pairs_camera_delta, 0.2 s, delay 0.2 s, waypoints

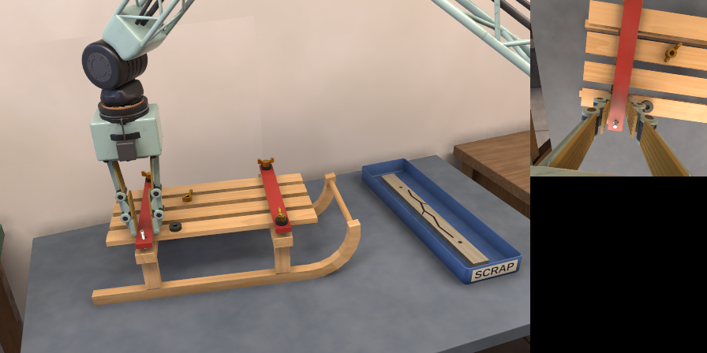R -249 92 1111, 4 88 48, 99 -10 9, 31. Base. Camera 764, -5 -88 -47

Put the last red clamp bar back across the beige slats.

position x=+0 y=+0 z=+0 rotation rx=-0.7 ry=+0.2 rz=-0.3 grip=+17 | base forward=+0 left=+0 turn_left=+0.0
